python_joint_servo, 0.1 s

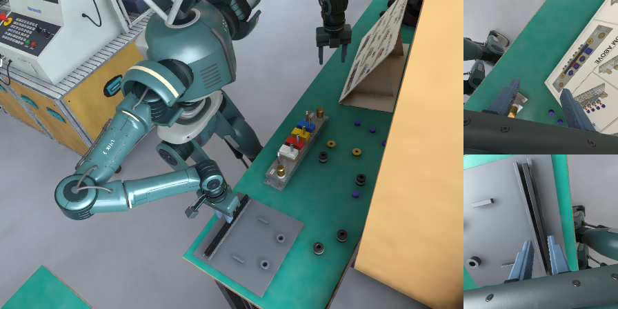R joints 68 88 -95 138 -111 73 -33, 266 -322 69, 1 0 -100, -100 7 -1, 24. L joints 118 80 -122 125 -89 83 -21, 349 339 167, 0 0 -100, 90 43 0, 64. Torso joints 391. Base. Camera 670 -676 961, -43 48 -76, 86 49 -17
right.servo_j([1.183, 1.533, -1.653, 2.400, -1.943, 1.268, -0.573])
right.gripper.move(0.024)
left.servo_j([2.052, 1.389, -2.131, 2.177, -1.552, 1.451, -0.368])
left.gripper.move(0.064)
torso.move(0.391)
base.move(0.000, 0.000, 0.000)

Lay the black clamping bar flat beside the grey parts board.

right.servo_j([1.144, 1.509, -1.679, 2.372, -1.994, 1.225, -0.551])
left.servo_j([2.052, 1.388, -2.131, 2.176, -1.552, 1.450, -0.368])
